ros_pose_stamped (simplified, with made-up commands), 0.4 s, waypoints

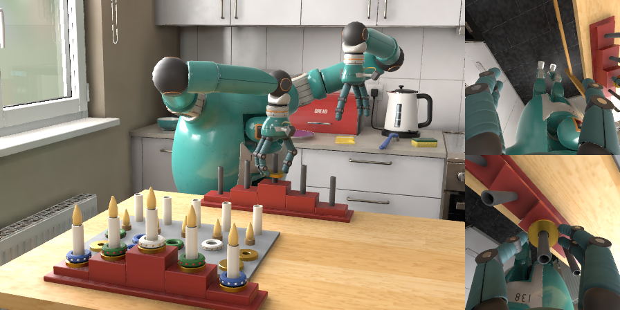R 346 -143 117, -1 0 -100, -14 -99 0, 49, tips 0 -33 146, 12 33 147, -12 33 147. L 350 155 251, 1 0 -100, 19 -98 0, 126, tips 0 75 145, 12 -74 147, -12 -74 147. Base. Camera 1485 -1167 467, -78 60 -20, 61 79 1
right_pose: {position: {x: 0.3457, y: -0.1429, z: 0.1175}, orientation: {x: 0.997, y: -0.073, z: -0.003, w: 0.002}}
right_gripper: {position: 0.0486}
right_thumb: {thumb_x: 0.0000, thumb_y: -0.0328, thumb_z: 0.1457}
right_index: {index_x: 0.0115, index_y: 0.0328, index_z: 0.1467}
right_middle: {middle_x: -0.0115, middle_y: 0.0330, middle_z: 0.1469}
left_pose: {position: {x: 0.3500, y: 0.1548, z: 0.2506}, orientation: {x: 0.995, y: 0.097, z: 0.006, w: 0.002}}
left_gripper: {position: 0.1261}
left_thumb: {thumb_x: 0.0000, thumb_y: 0.0751, thumb_z: 0.1454}
left_index: {index_x: 0.0115, index_y: -0.0741, index_z: 0.1465}
left_middle: {middle_x: -0.0115, middle_y: -0.0741, middle_z: 0.1465}
base: {forward: 0.0000, left: 0.0000, turn_left: 0.000}

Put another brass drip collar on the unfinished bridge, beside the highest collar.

right_pose: {position: {x: 0.3465, y: -0.1717, z: 0.1925}, orientation: {x: 0.997, y: -0.073, z: -0.003, w: 0.006}}
right_gripper: {position: 0.0584}
right_thumb: {thumb_x: 0.0000, thumb_y: -0.0388, thumb_z: 0.1457}
right_index: {index_x: 0.0115, index_y: 0.0369, index_z: 0.1466}
right_middle: {middle_x: -0.0115, middle_y: 0.0369, middle_z: 0.1469}
left_pose: {position: {x: 0.3499, y: 0.1546, z: 0.2507}, orientation: {x: 0.995, y: 0.097, z: 0.007, w: 0.002}}
base: {forward: 0.0000, left: 0.0003, turn_left: 0.000}
